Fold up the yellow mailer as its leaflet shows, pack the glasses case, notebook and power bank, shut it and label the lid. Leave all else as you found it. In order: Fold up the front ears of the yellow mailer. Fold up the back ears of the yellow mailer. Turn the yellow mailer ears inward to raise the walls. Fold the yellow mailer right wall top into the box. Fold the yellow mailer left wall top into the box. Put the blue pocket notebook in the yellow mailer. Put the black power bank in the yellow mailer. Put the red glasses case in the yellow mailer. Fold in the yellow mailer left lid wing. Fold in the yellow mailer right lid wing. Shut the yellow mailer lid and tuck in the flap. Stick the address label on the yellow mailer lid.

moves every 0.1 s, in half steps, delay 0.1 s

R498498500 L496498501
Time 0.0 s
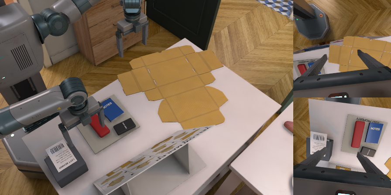C553 R446726375500600500578500562128e367670346 L488716485500600500578500563128e476663568

B500502500
B498508501
B497516501
R499498504 B495524502
B493531503
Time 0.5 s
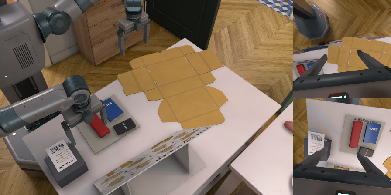C553 R449726379500600500578500563128e369670349 L490716488500600500578500563128e478664571

B491538504
B491545504
B490551505
B488555505
B487560505
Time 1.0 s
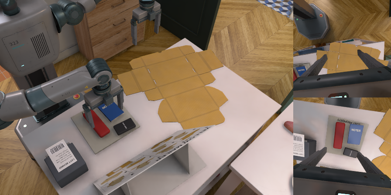C553 R468726402500600500577500564128e389670371 L507717512500600500577500564128e494664595

B486564506
B486566506
B485568507
B485569507
B485569506
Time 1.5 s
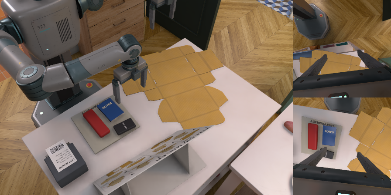C553 R489726429500600500575500566128e409670394 L526716540500600500575500566128e510663620

B486568506
B486566506
B487564506
B487560506
B488555506
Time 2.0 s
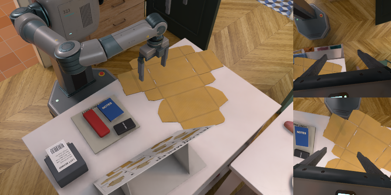C553 R513726461500600500574500567128e433670424 L548716573500600500574500567128e530663652

B489550505
L496496499 B491544504
B492538503
B494531503
B495523502
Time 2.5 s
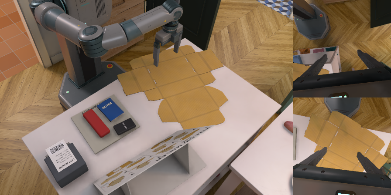C553 R530726484500600500573500568128e453670448 L563717596500600500573500569128e545663678

B497515501
B498507501
hold
hold
hold
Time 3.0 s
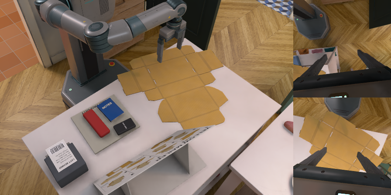C553 R532726487500600500573500569128e455670452 L564716600500600500573500569128e547663682

hold
hold
hold
hold
hold
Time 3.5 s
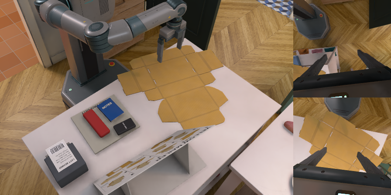C553 R532726488500600500573500569128e456670452 L565716600500600500573500569128e547663682

hold
L498500500
L498502500498500500500
L498504500497498503500
L500508498495498503500e503518503
L500510498495498505500e503518503
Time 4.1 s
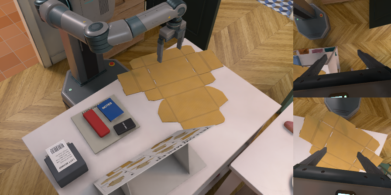C553 R532726488500600500573500569128e456670452 L565717600499600499572501569128e547665682

L501512496493498506500e503520503
L501516494492496508500e505530505
L502520491490496508500
L502524489490496508500
L501526485488498509500
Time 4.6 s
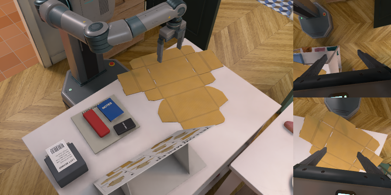C553 R532726488500600500573500569128e456670452 L566720599494600494571509570128e548671684

L500528480488498511500e514550497
L501528475488498511500e517556494
L499530469487500513500e522564489
L500532463487500513500e525566484
L499534457487502513500e528568477
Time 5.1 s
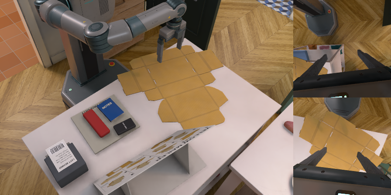C553 R532726488500600500573500569128e456670452 L566726595487598486569519570128e550679683

L497534449487504513500e529570473
Re503502505 L495532444487506513500e533566466
L494530438486508511500
L492528430486508511500e538558452
L490526420488510511500e544556441
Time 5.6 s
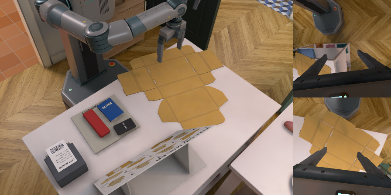C553 R532726488500600500573500569128e456670452 L566732586478595478568531566128e555690679

L490522418490512510500e545546435
L487518417492514508500e545534428
L485514415492514508500e544526424
L485512413493516506500e543518425
L484508411495516503500e543508419
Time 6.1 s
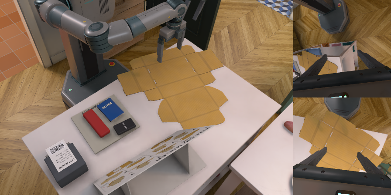C553 R532726488500600500573500569128e456670452 L564737570469591474571540558128e563699667

L482504412498516500500e542500415
L483500414500516498500e540488415
L483496416502516498500e539480409
L484492420501518496500e535472410
L485490425503516493500e532464413
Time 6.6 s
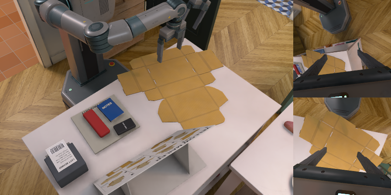C553 R532726488500600500573500569128e456670452 L561738554465591476576542550128e571699651

L489488431504516491500e527458418
Re500502502 L490486437506514488500e523452421
L493482440505514487500e518444424
L496482446507512486500e514444427
L499480451507510486500e510440434
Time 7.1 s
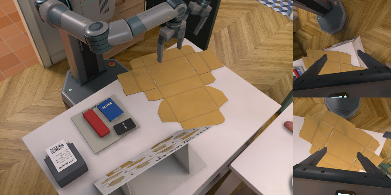C553 R532726488500600500573500569128e456669452 L560737540468593483583536542128e576691635

L502480456507508486500e506438435
L504480462507508484500e502438446
L505478468507506484500e499436449
L508478474507506484500e497442451
L509478477507504484500e495442458
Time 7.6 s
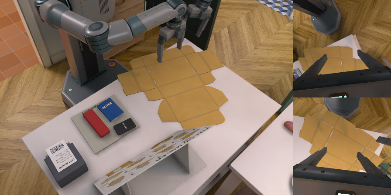C553 R532726488500600500573500569128e456669452 L560733531476596489589526538128e577679623

L510478481507504484500e494448462
L511480483507502486500e493452467
L510480488506502488500e493458469
L510482490504502489500e492462475
L508484492504502491500e493468479
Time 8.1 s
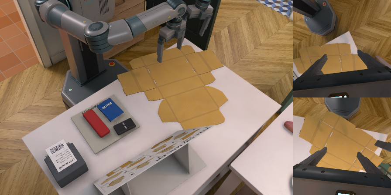C553 R532726488500600500573500569128e456669452 L563729527486599494592516537128e575667616

L507488494502500491500e494476483
L505490497503500493500e495480487
L502492498e498490490
hold
hold
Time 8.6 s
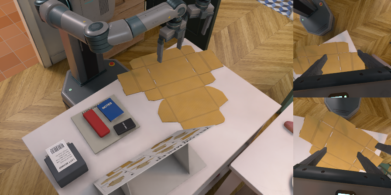C553 R532726488500600500573500569128e456669452 L564728526490599496592511537128e574663614

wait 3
L496496499
L494496499
hold
L496496501
hold
hold
R466518495503514495460 L485516462500500502460
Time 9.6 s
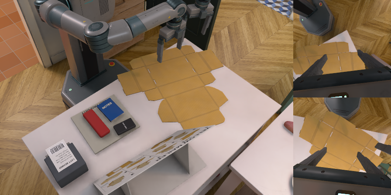C553 R532726488500600500573500569128e456669452 L564727526490599496592510537128e574663614

R433540493506528490460 L475534424498500502460
R407558486508540488460 L463550389498500502460
R398568482509544486460 L459558380498500502460e496520380
R413580487511546485460 L464576395498500502460e495530395
R435594494511544485460 L472592422497500505460e498542416
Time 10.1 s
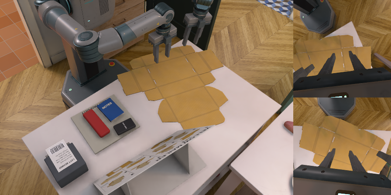C553 R521734486506600502583494555048e444674442 L560734513489599496592512537047e574665600

R461598499508532490469 L483598453497500503469
R480590500 L490592476
R490572502 L496572491
R495552503 L498552498
R496532501 L498530500
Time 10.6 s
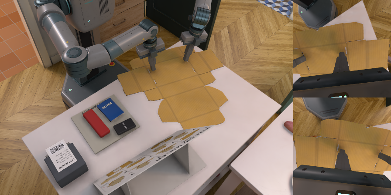C553 R513751485513599505592486537000e434686434 L557751503487599495592514537000e574672590

hold
hold
hold
R501510477500490502500 L494510493502488502500
R506508454500480502500 L491508486502478502500
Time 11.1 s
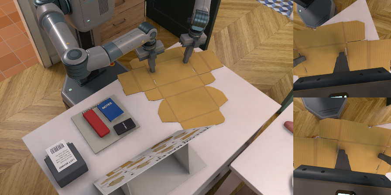C553 R513753485514599505592485537000e434688434 L557753502488599494592514536000e575674590

R510508428500470502500 L487508478500470502500
R514510417500466500500 L484508473500466500500
R518510414500464500500 L481508469500464500500e493492477
R516510418498464500500 L481510469500464500500
R513510438498474500500 L485510477498474502500
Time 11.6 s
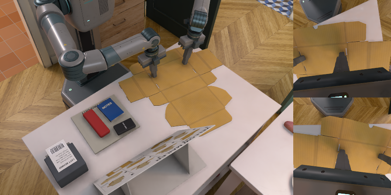C553 R515753475512599508584486552000e431689432 L555753499489599493584513552000e574673587

R507508459 L488506484
R503494479 L492492492
R497480495 L490478500
R475472524 L471472527
R450472559e482482492 L448472559
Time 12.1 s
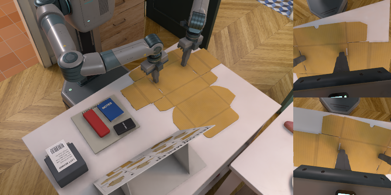C553 R517753467510599509578487561000e430690432 L554753496489599491578514561000e573672585

R427480586e473484488 L430486588
R415490587e473490488 L425500593
R404490540497500505500e455488481 L443510572
R396482483494500510500e435482476 L466508540
R387486437490500512500e416480472
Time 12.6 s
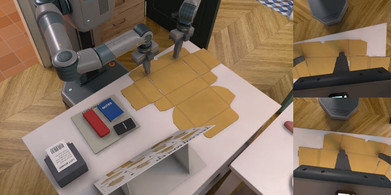C553 R505749479511599508578487562000e425686430 L543750510489599490578514561000e575669596

R385496417491500514500
R401514426490500512500
R423526441494500510500
R451524464495500507500
hold
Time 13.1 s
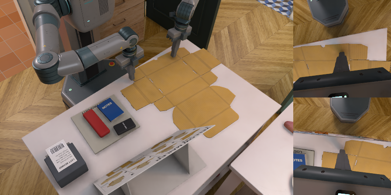C553 R485750467504600502578496562000e408684425 L541751511489599491578514561000e575669597

hold
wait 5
R498498502
hold
hold
R495508524500506500500 L504508507500506500500
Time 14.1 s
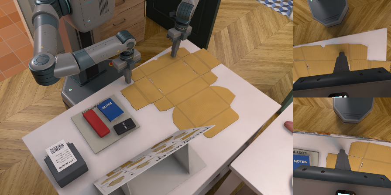C553 R482752465501600501579498562000e406685424 L541751511489599491578514561000e575669597

R495516542500512500500 L509518512500512500500
R503518549500512500500 L511518514500512500500
R511512539
R512504524 L503506505
R509498512
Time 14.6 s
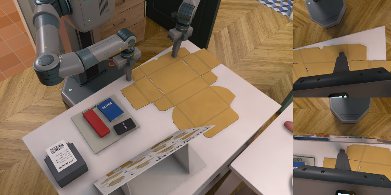C553 R482754471501600501582498557000e409686425 L542753513488599491581515557000e576671598

R506486507502500498500
R505474503503500495500
R505458505505500493500
R510446510506500492500
R520438518506500490500
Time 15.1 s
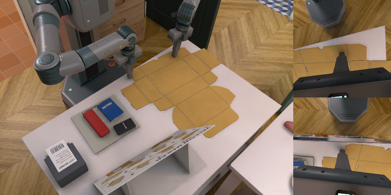C553 R484750472504600502582496557000e410685425 L542753513488599492581515557000e576671598

R534436525506500490500
R552450540508500490500e536474512
R569472550508500490500e555486518
R579500558
R581520560
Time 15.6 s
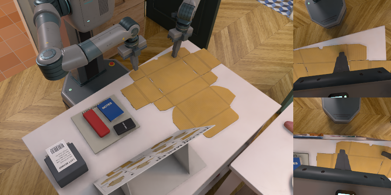C553 R493741478510599507581488557000e414681427 L542753513488599492581515557000e576671598

R571542552
R556556541
R535560527
R520554516 L500502502
R508536508 L500488502
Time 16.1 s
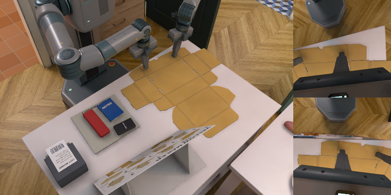C553 R505751487511599508581487557000e429686432 L542753513488599492581515557000e576671598

L508472506502500498500e497480503
L537462529505500495500e497474525
L572460554508500490500
L601474574509500486500
L611492582511500485500
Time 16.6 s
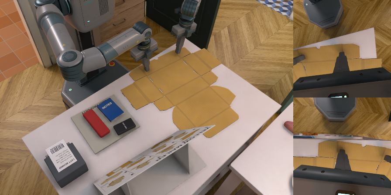C553 R505753487511599508581486557000e430688432 L549748517491599494581511557000e575668602

L598512572510500488500
L574528557508500490500e504516538
L543534535e504516518
L518532514e503512503
L498522498e502508489
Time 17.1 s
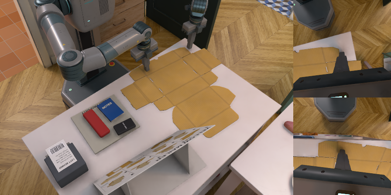C553 R505753487511599508581486557000e429688432 L565752529498600499582502557000e576671613

L486512491
R498500500 L483502489
L486496491
L486486493498500500500
L488472494497500503500
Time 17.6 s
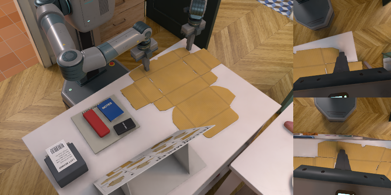C553 R505753487511599508581487557000e430688432 L564754528499600500582501557000e576671611

L488456492495500507500
L484442491492500510500
L474434483492500510500
L461434474490500510500
L442450460492500512500e496480474
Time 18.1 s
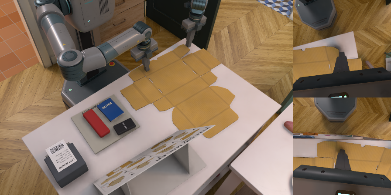C553 R505753487511599508581487557000e430688432 L562745527494600496582507557000e576669613

L425472447492500512500e496484456
L415498441
L413520442
L425540451
L440554460
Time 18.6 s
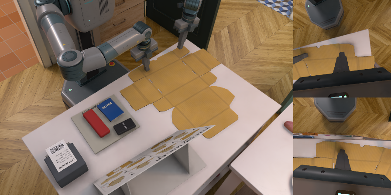C553 R505753487511599508581486557000e430688432 L548743517489599493581513557000e575666605

L459558474
L476552485
L488536494498500500500
hold
hold
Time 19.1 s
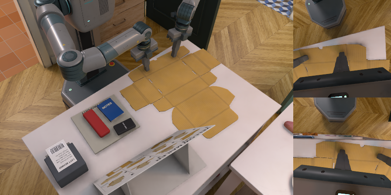C553 R505753487511599508581486557000e430688432 L542753512489599493581514557000e575670597

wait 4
L498500500
hold
hold
R493488495
R481474488
R449464466497500503500
R418462445494500508500
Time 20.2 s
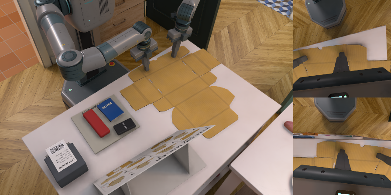C553 R505752487511599508581486557000e429687431 L542753512488599492581514557000e575671597

R393476426490500512500
R386492421489500515500
R398512431491500514500
R420528446e434504482
R452534468495500507500e463512490 Le499496494
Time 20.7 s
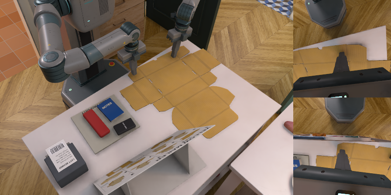C553 R485749473504600502582495557000e410684425 L542753512489599492581514557000e575671597

R478534486
R501522504
R513512511
R515504513
R513498511
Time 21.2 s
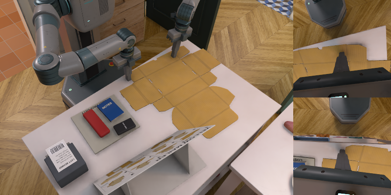C553 R482754471501600501582498557000e410686425 L542753512489599492581514557000e575670597

R508488508502500498500
R506474507503500495500
R508456506505500493500
R512444510506500490500
R522436518508500490500
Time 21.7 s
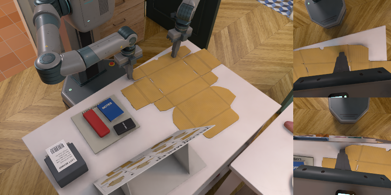C553 R484752472502600501582497557000e411685425 L542753512489599492581514557000e575670597

R537434527508500488500
R554450539510500488500
R567470551508500488500
R576498557
R579520558e582508529
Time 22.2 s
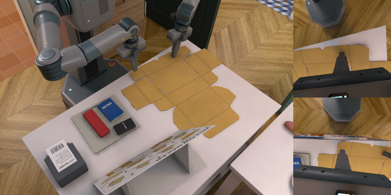C553 R491741477509599507582488557000e414681427 L542753512489599492581514557000e575670597

R569542552e578524528
R554556541e563532523
R535558527e540540514
R520552516e522536507
R508536508e509526502
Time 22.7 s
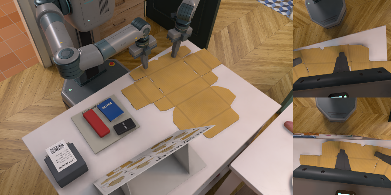C553 R504749486511599508581487557000e428685431 L542753512489599492581514557000e575669597

Re502516500
L498500500
hold
hold
hold
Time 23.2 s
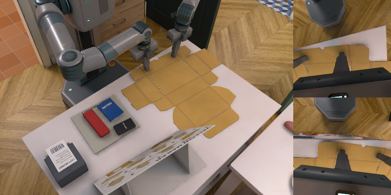C553 R505753487511599507581486557000e430687432 L542753512489599492581514557000e575669597

R491488498
R481474490
R449464466497500505500
R417464443494500510500
R393476426490500512500e411472469
R385492419491500514500
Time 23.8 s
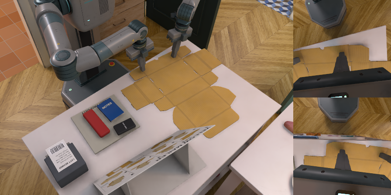C553 R498749482509599506582489557000e424685430 L542753512489599492581514557000e575669597

R398512431493500514500
R420526446494500512500
R452534470495500507500
R481534490
R503524505
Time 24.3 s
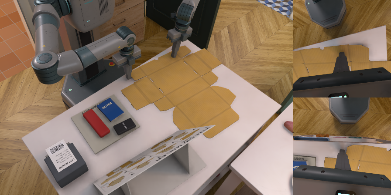C553 R482752471502600502582498557000e409684425 L542753512489599492581514557000e575670597

R515512513
R517502513
R512496510
R508486506502500498500
R503474503503500495500
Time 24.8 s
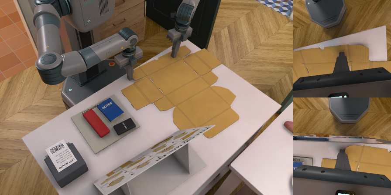C553 R484754472501600501582499557000e412686425 L542753512489599492581514557000e575670597

R506458507505500493500
R510446510506500490500
R520436518506500490500
R532436526508500490500
R550452538508500490500
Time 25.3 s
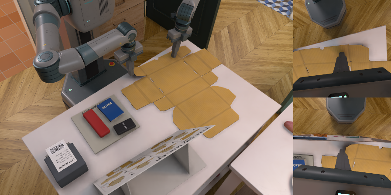C553 R487744474507600505582492557000e411682426 L542753512489599492581514557000e575670597

R566472547508500490500e553492517
R576498555e571498523
R579520558
R569542552501500496500
R554558541
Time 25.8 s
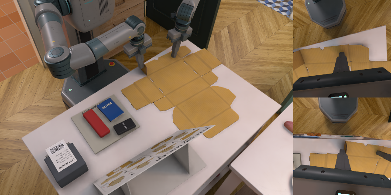C553 R499743483511599508581487557000e421680429 L542753512489599492581514557000e575670597

R535560527
R520554516
R508538506
hold
hold
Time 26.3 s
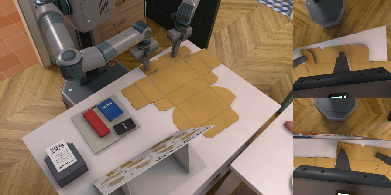C553 R505753487512599508581486557000e429687432 L542753512489599492581514557000e575670597

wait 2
L505486503
L515474511
L546464533503500495500
L578462556506500490500
L605474575509500486500e502490565
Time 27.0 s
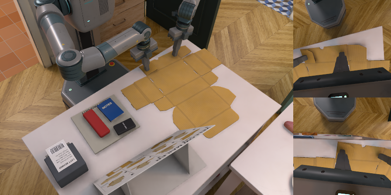C553 R505753487512599508581485556000e429687432 L545750515490599493581513557000e575669602

L613492581511500485500e503498567
L598512572510500488500e502506555
L574528557508500490500e503514540
L542534533
L518532514
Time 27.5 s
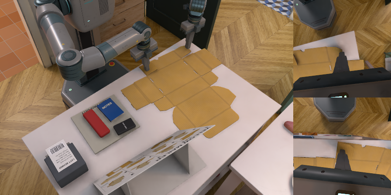C553 R505753487512599508581486557000e429687432 L563750527497600498582504557000e576669612

L496524499
L483512489
L481502488
L485496489
L488486492498500502500
